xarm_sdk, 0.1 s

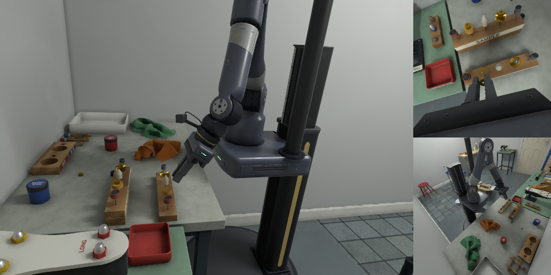R 347 249 897, 54 -1 -84, -3 -100 0, 13. Base. Camera 430 864 1242, -23 -91 -35, -97 22 8
arm.set_servo_cartesian([347.2, 249.1, 896.6, -179.8, -32.4, -1.7])
arm.set_gripper_position(102)
base.move(0.0, 0.0, 0.0)

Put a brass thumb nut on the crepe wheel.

arm.set_servo_cartesian([349.8, 249.0, 896.3, -179.8, -32.4, -1.7])
arm.set_gripper_position(69)
base.move(0.1, 0.0, 0.0)
